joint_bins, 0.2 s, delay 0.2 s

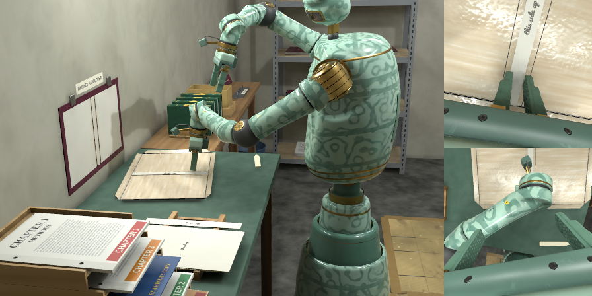R joints 129 6 -101 92 -100 88 -144, 463 57 340, 28 12 -95, 38 -93 -1, 110. L joints 61 5 -59 66 75 -111 96, 563 43 29, 16 3 -99, 19 -98 0, 18. Torso joints 337. Base. Camera 34 1959 749, 20 -93 -31, -98 -20 -3

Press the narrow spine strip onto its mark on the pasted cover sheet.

128 128 128 128 128 128 128 255 134 123 122 105 100 164 111 0 128 128 128 128
